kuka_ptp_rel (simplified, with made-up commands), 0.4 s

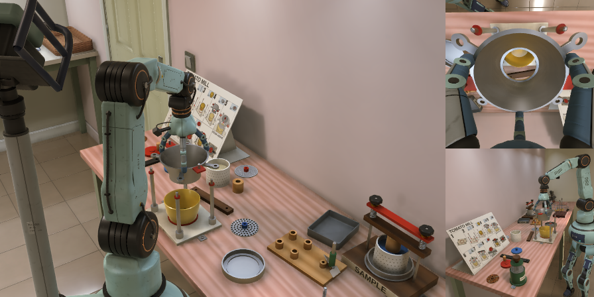R joints 23 1 110 3 62 -22, 364 -154 252, 1 -1 -100, 100 -4 1, 142, tips 0 -85 144, 74 42 145, -73 41 145. Torso joints 293. Base. Camera -1004 -138 1043, 87 -9 -49, -11 -99 0

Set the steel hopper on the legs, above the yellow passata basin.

PTP_REL {A1 -0.28, A2 0.66, A3 1.51, A4 0.02, A5 -2.17, A6 0.17}
GRIP(138.3)
SET_thumb({thumb_x 0.0, thumb_y 1.9, thumb_z 0.6})
SET_middle({middle_x -1.9, middle_y 0.7, middle_z 0.3})
